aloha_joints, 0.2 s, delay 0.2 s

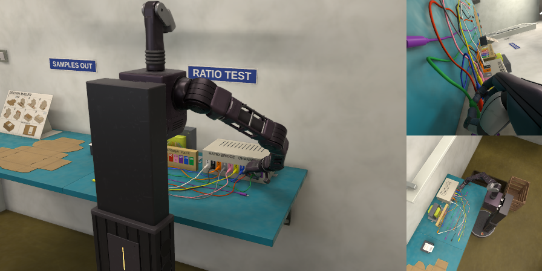R joints 50 41 -92 56 -12 36 26, 535 -172 38, 53 22 -82, -6 97 22, 2, tips 14 28 90, 16 49 91, 5 38 52, -9 36 47, -18 35 43. Torso joints 791. Base. Camera -935 -717 724, 84 46 -30, 48 -88 0
[0.876, 0.719, -1.597, 0.977, -0.216, 0.635, 0.460, 0.03, 0.014, 0.028, 0.090, 0.016, 0.049, 0.091, 0.005, 0.038, 0.052, -0.009, 0.036, 0.047, -0.018, 0.035, 0.043, 0.791, 0.000, 0.000, 0.000]

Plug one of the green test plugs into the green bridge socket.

[0.885, 0.697, -1.600, 0.938, -0.219, 0.652, 0.468, 0.00, 0.015, 0.033, 0.088, 0.016, 0.044, 0.089, 0.005, 0.037, 0.053, -0.009, 0.035, 0.047, -0.018, 0.034, 0.044, 0.791, 0.000, 0.000, 0.000]
